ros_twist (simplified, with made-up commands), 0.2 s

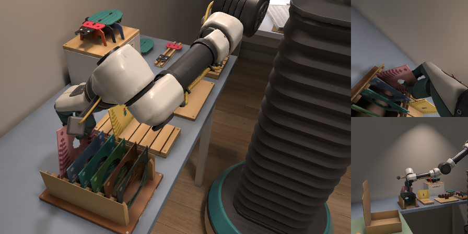R 560 -444 114, -13 -10 -99, 6 -99 9, 0, tips 12 42 123, 23 50 125, 6 54 125, -10 43 56, -22 41 51. Base. Camera 866 -88 540, -68 -32 -65, -46 89 4

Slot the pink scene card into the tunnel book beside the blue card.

twist: {linear: {x: -0.001, y: -0.003, z: -0.018}, angular: {x: 0.00, y: 0.00, z: 0.00}}
gripper: {position: 0.000}
thumb: {thumb_x: 0.005, thumb_y: 0.001, thumb_z: -0.004}
index: {index_x: 0.000, index_y: 0.000, index_z: 0.000}
middle: {middle_x: 0.000, middle_y: 0.000, middle_z: 0.000}
ring: {ring_x: 0.000, ring_y: 0.000, ring_z: 0.000}
little: {little_x: 0.000, little_y: 0.000, little_z: 0.000}
cmd_vel: {linear: {x: 0.000, y: 0.000}, angular: {z: 0.00}}
